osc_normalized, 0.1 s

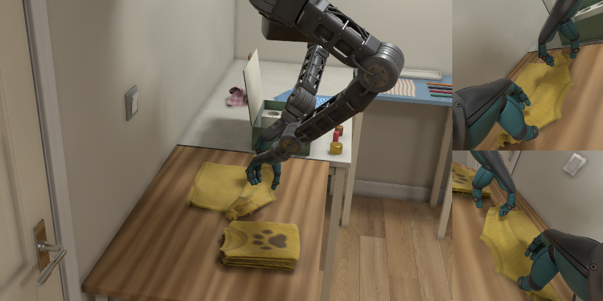R 37 -80 84, 0 -1 -100, 89 46 0, 46, tips 15 17 124, 21 77 125, 4 77 125, -12 78 121. L 42 102 84, 0 -1 -100, -84 54 0, 45, tips 15 -17 124, 21 -77 125, 4 -77 125, -13 -77 121. Base. Camera -72 1683 965, 14 -89 -44, -99 -16 2

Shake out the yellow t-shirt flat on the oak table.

[-0.024, 0.006, -0.083, 0.000, 0.000, 0.000, 0.04, 0.000, 0.000, 0.000, 0.000, 0.000, 0.000, 0.000, 0.000, 0.000, 0.000, 0.000, 0.000, -0.018, -0.016, -0.082, 0.004, -0.005, -0.019, 0.06, 0.000, 0.000, 0.000, 0.000, 0.000, 0.000, 0.000, 0.000, 0.000, 0.000, 0.000, 0.000, 0.000, 0.000, 0.000]
